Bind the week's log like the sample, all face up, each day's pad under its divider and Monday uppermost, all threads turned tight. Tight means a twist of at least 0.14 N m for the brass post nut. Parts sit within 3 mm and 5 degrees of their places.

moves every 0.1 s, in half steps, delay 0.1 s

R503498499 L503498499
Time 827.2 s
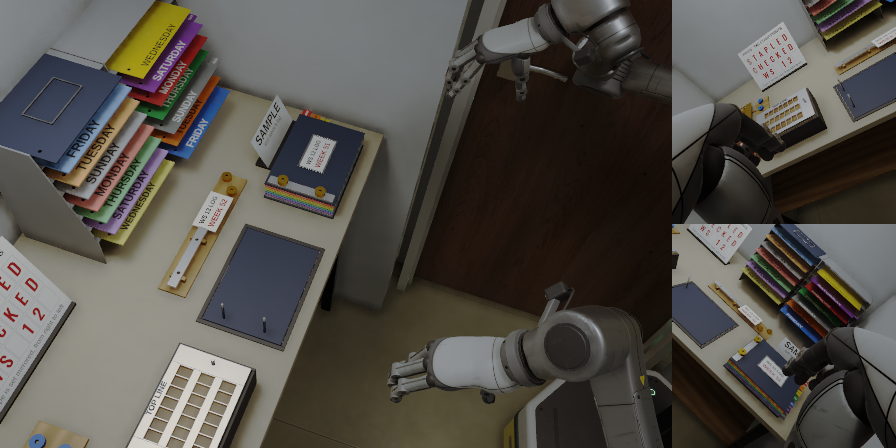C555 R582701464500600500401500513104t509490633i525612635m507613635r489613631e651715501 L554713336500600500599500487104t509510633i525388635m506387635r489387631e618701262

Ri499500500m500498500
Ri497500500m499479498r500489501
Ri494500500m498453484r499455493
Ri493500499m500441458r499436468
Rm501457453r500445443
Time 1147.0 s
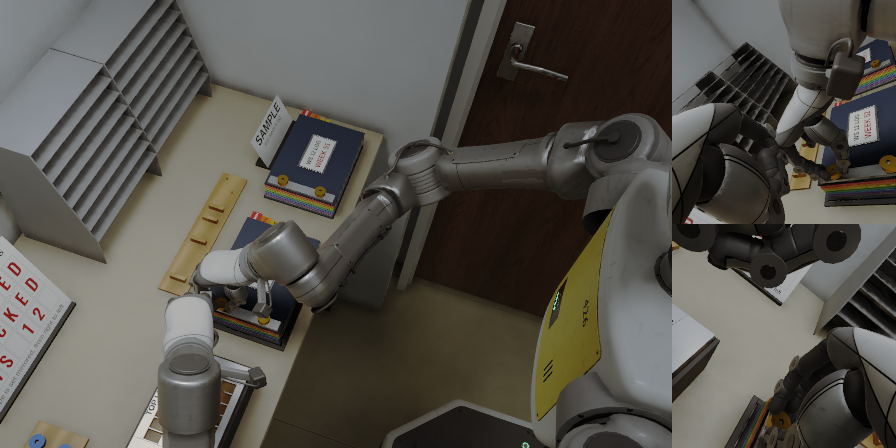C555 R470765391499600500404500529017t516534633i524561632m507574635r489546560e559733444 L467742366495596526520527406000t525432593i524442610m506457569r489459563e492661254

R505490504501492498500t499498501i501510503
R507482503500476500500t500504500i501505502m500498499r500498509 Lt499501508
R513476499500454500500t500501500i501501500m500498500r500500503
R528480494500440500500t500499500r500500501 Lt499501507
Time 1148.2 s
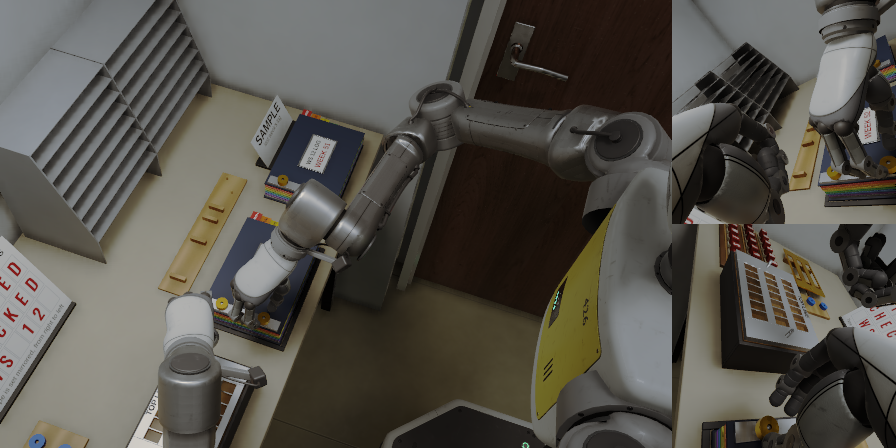C555 R489763385499600501426500432024t515531634i525570636m507571635r489543571e566717468 L467742366495596526520527406000t525431593i524442610m506457569r489459563e493661254

R503514499498482499500
R502508501
hold
hold
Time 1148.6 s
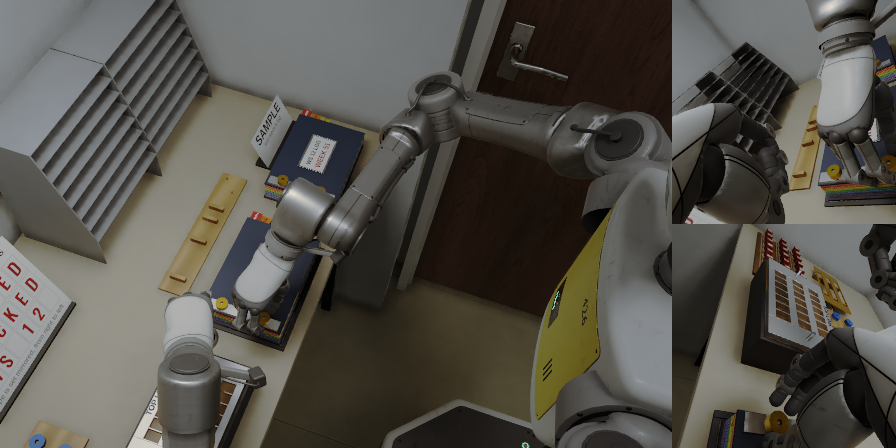C555 R489766385500600500434500425024t515531634i525570636m507571635r489543571e566716468 L467742366495596526520527406000t525431593i524442610m506457569r489459563e493661254

Rt500501500i500497499m500499500
Rt501504500i500494499m500495500
R503498499500498500500i500495500
Ri500496500m500495500
R502498501500500500500t500498500i500496500m500495500
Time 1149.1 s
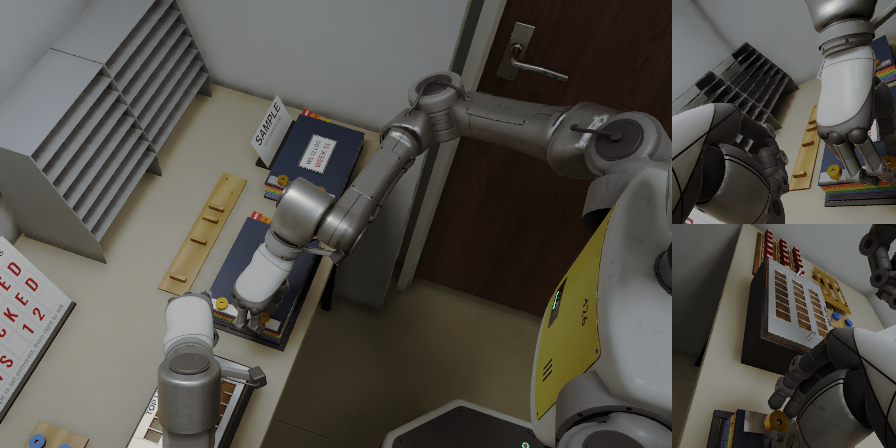C555 R490766385500600500435500424017t516533634i525565635m507567635r489543571e566715468 L467742366495596526520527406000t525431593i524442609m506457569r489459563e493661254

Rt500506499i500498499m500497499
Rt502521493i499492497m499491496r500501498
Rt504534486i497485494m499485492r500500497
Rt504537483i497483493m499483491r500500497
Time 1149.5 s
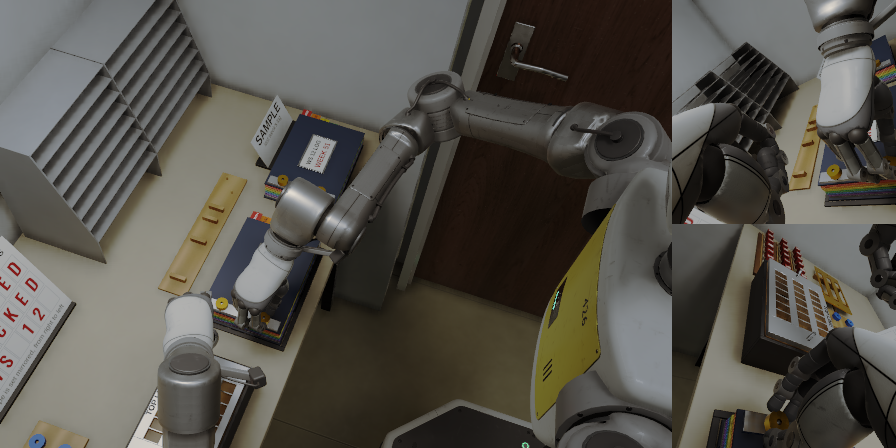C555 R489766385500600500435500424013t516535634i526563635m506564635r489544570e566716468 L467742366495596526520527406000t525431593i524442609m506457569r489459563e493661254

R503498499500506500500t504536484i497482493r500500497
R503498499500514500500t503528488i497486494m499486493r500500497
R503498497500524500500t502526490i497487495m499487494r500500497
R503498497500532500500t503529487i496486494m499486493r500500497
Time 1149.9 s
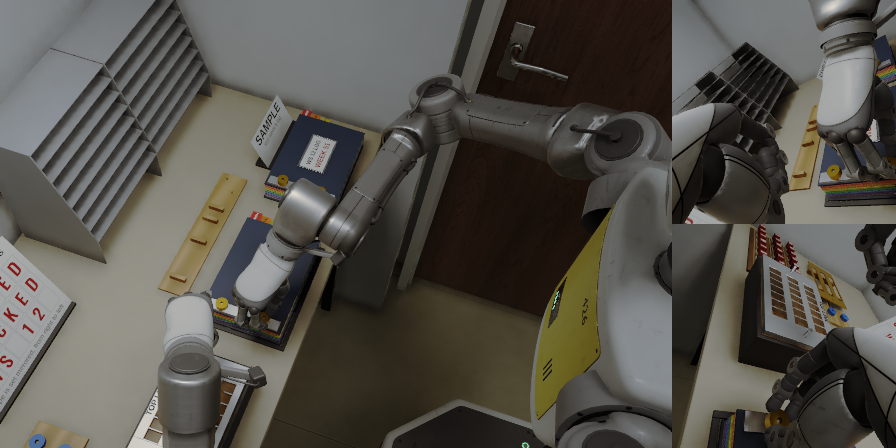C555 R490766385500600500428500431011t516536634i526562635m506564635r489544566e567718468 L467742366495596526520527406000t525432593i524442610m506457569r489459563e493661254

R503498499500542500500t503532485i497484493m500485492r500501497 Lt499502508
R503498499500548500500t503533485m500484492r500501497
R501498498502552501500t503533485r500501497 Lt499502511
R501498498502554501500t503532486r500501498
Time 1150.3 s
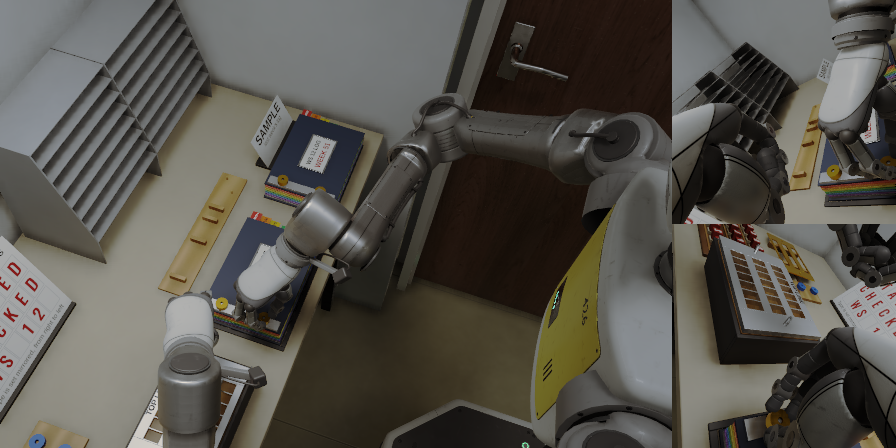C555 R490766385501600500409500458009t516537633i527560634m506565635r489545562e570727462 L467742366495596526520527406000t525432593i524442610m506457569r489459563e493661254

R500498500502554501500t502528488i496489496m500484492r500501498
R501500503502552501500t502529487i497491496m500482491r500501499 Lt499503509
R500500504502542501500t502530487r500501499
R500502506502532501500t502529488i498494498m499480490e494516474
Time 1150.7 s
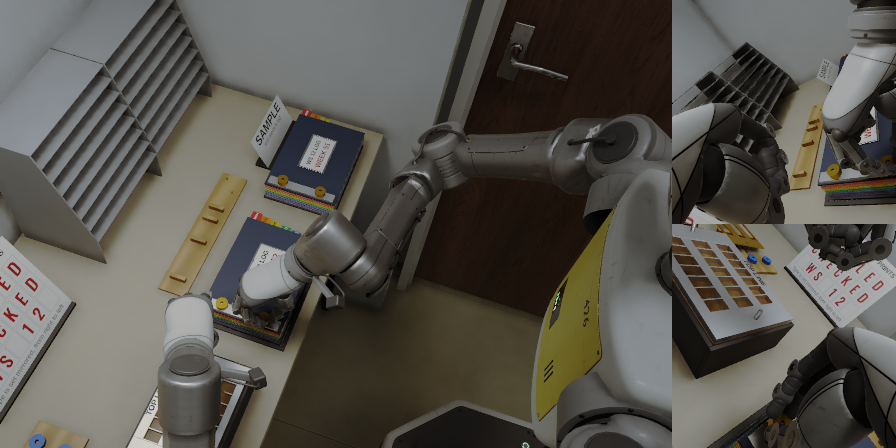C555 R490765384500600500401500489007t517538633i525556633m507567636r489546560e570734455 L467742366495596526520527406000t525431593i524442610m506457569r489459563e493661254

R500504506500518500500t501527488i498495498m498479489 Lt499503511
Rt502525489i498492497m497480491
Rt502524490m497481492
Rt502522491i499494498m498482493
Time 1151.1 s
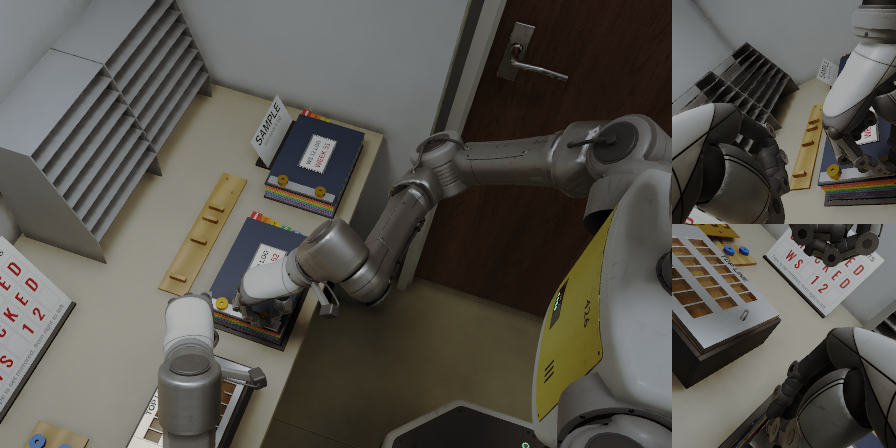C555 R490765384500600499400500499001t517543632i524554632m507566636r489546560e569736452 L467742366495596526520527406000t525431594i524442610m506457569r489459563e493662254

Rt501517493i499496498m500487495
R503508508t500506498i500499500m499496499 Lt498504509
Rt500500499i500501500m499500500
Rt500499500i500501500m499501499 Lt499503510
R501508507503500499500t500499500i500502500
Rt500499500i500503500m500500499
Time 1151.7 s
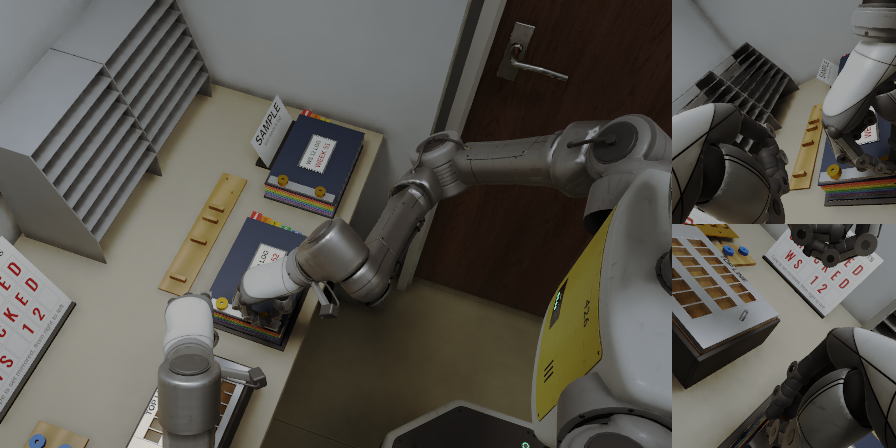C555 R490764384500600499400500500003t517542632i525554632m507568636r489546560e569736452 L467742366495596526520527406000t525431594i524442610m506457569r489459563e492662254

Rt499496500i500505501m500502500
Rt498490501i501514502m500506500r500499503 Lt498504509
Rt497485502i501520503m500508499r500499506
Rt497484503i502523504m500505499r500499507
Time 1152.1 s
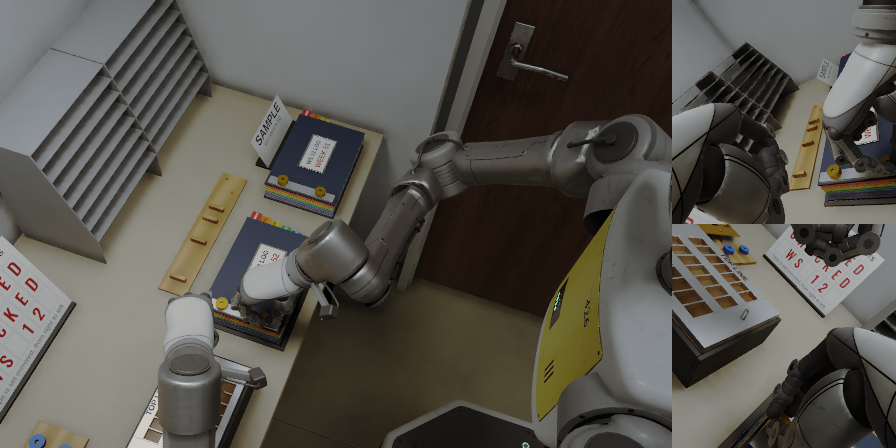C555 R490765384500600500400500500012t517537632i525558632m507572636r489546561e569736452 L467742366495596526520527406000t525431594i524442610m506457569r489459563e492662254

Rt498489502i500513502m501500500r500499506
Rt500498501i500501501m500497500r500499505
R504494500t500503500i500496500r500499504
R504478500i500496500 Lt499501508
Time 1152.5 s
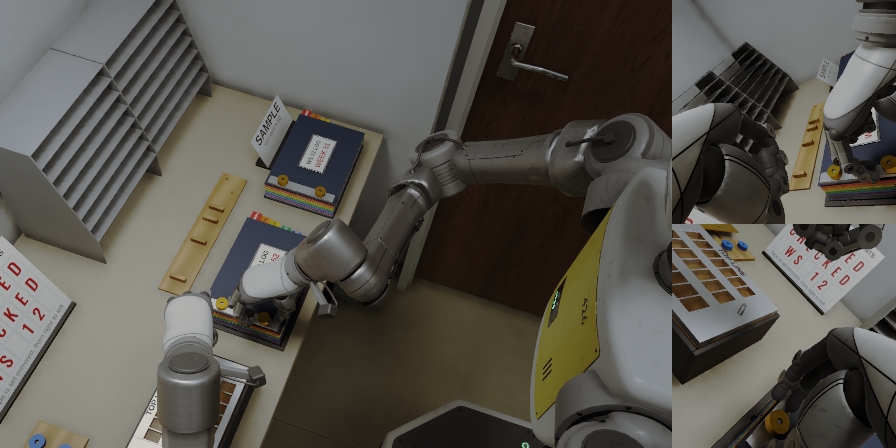C555 R489766385500600500400500500035t514524634i526577635m507574635r489544569e570736452 L467742366495596526520527406000t525431593i524442610m506457569r489459563e492661254

R504458502
R502444510 Lt499502508
R504440521 Lt499502507
R507440546500498500500
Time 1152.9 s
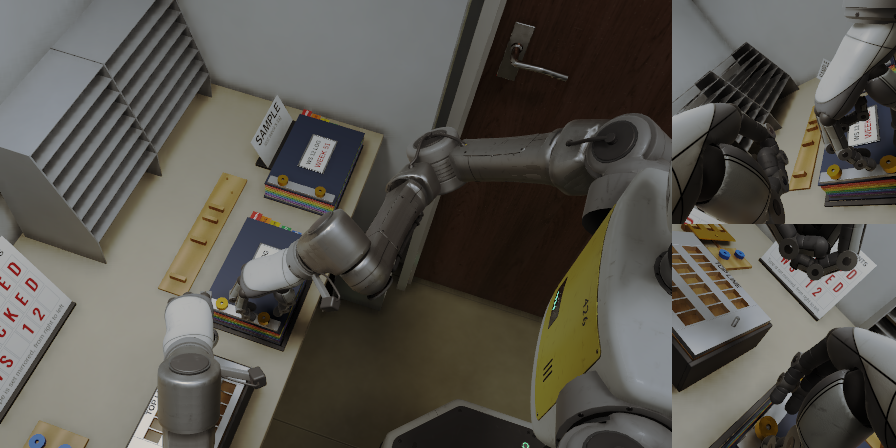C555 R490758386500600500400500500028t515528634i526573635m507573635r489544571e567734453 L467742366495596526520527406000t525431593i524442610m506457569r489459563e493661254

R510444571e517460559 Lt499503508
R511448589500496500500 Lt499502510
R511452589 Lt499503511
R511460574 Lt499501507
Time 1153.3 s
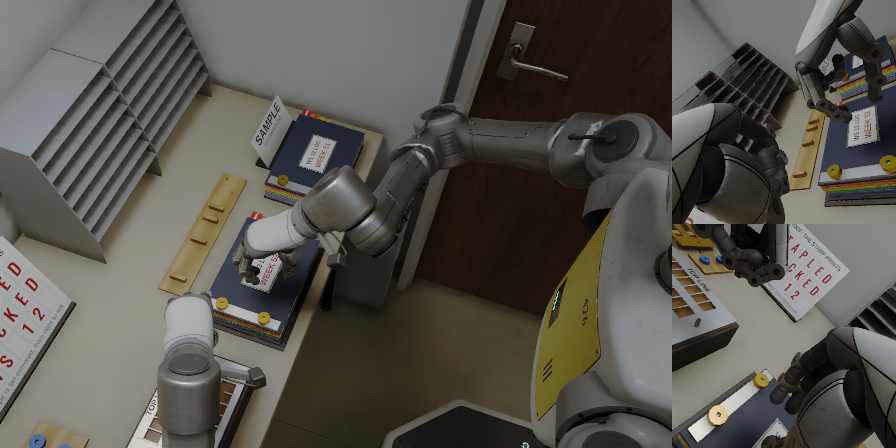C555 R491747399500600500400500498028t515528634i526573635m507573635r489544571e571726464 L467742366495596526520527406000t525432593i524442610m506457569r489459563e493661254

R509472551500498500500
R505484526 Lt498506511
Lt499501507
hold
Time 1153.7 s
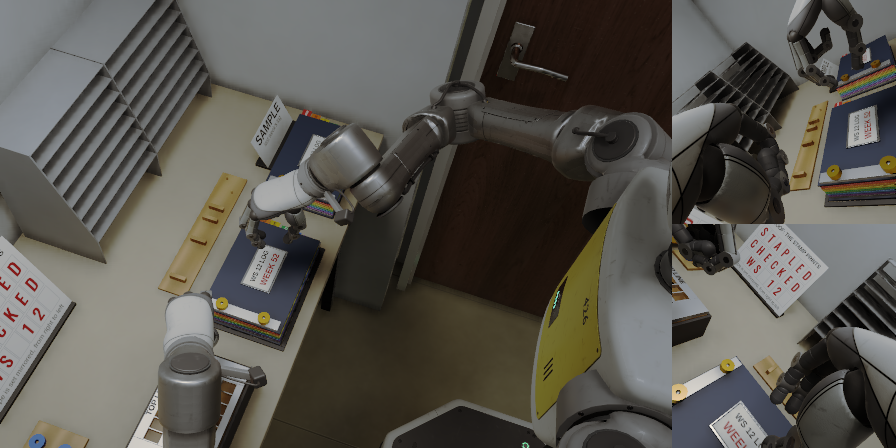C555 R493741410500600500400500496028t515528634i526573635m507573635r489544571e576721472 L467742366495596526520527406000t525432594i524442610m506457569r489459563e493661254

Lt499501509
hold
hold
hold
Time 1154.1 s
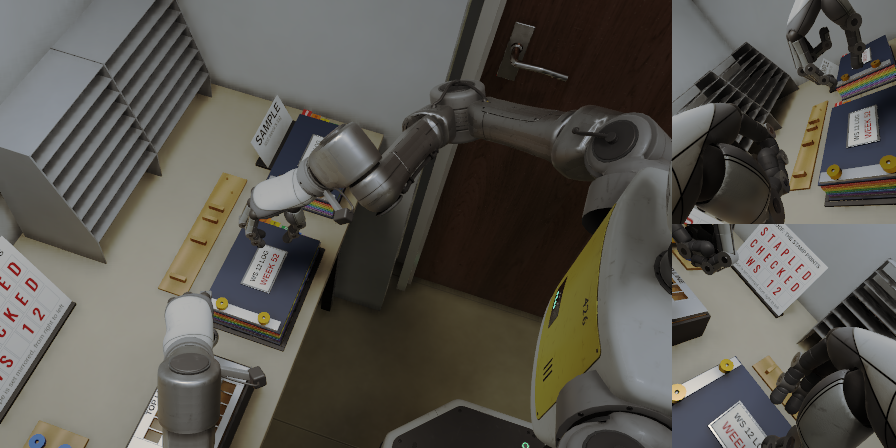C555 R493741410500600500400500496028t515528634i526573635m507573635r489544571e576721472 L467742366495596526520527406000t525431594i524442610m506457569r489459563e493661254

hold
Lt499502506
Lt499502508
Lt499503507
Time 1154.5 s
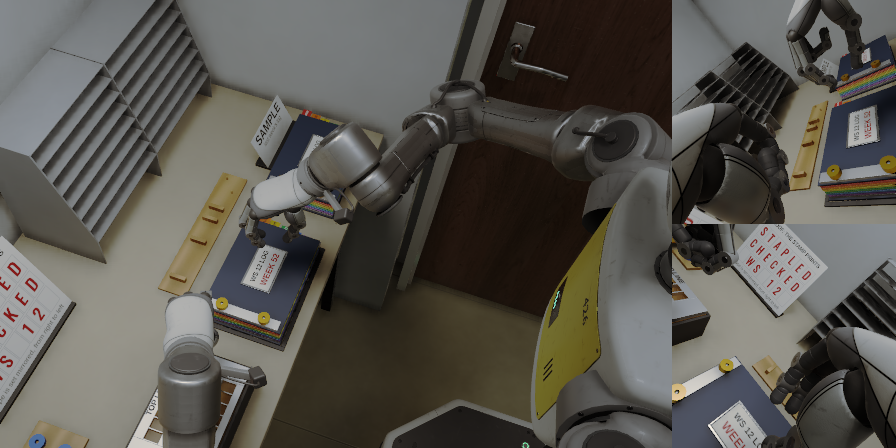C555 R493741410500600500400500496028t515528634i526573635m507573635r489544571e576721472 L467742366495596526520527406000t525431594i524442610m506457569r489459563e493661254

Lt498505511
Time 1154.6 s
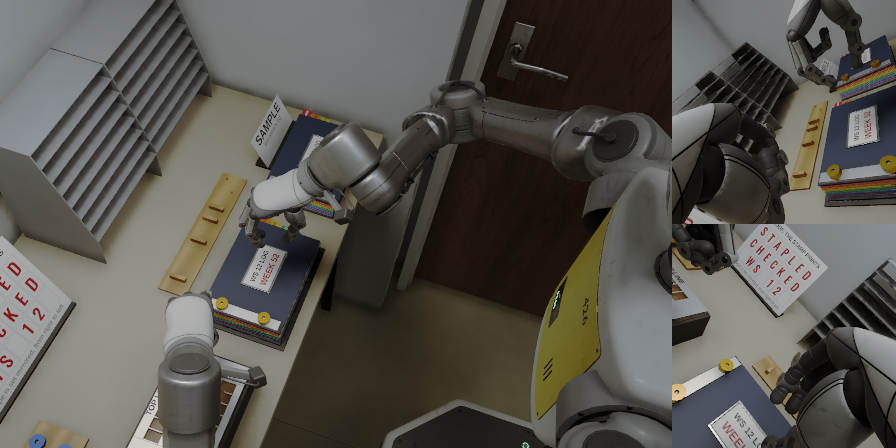C555 R493741410500600500400500496028t515528634i526573635m507573635r489544571e576721472 L467742366495596526520527406000t525431594i524442610m506457569r489459563e493661254

hold
hold
Lt499501509
Lt499502510
Lt499501506
hold
hold
Lt499502507
done
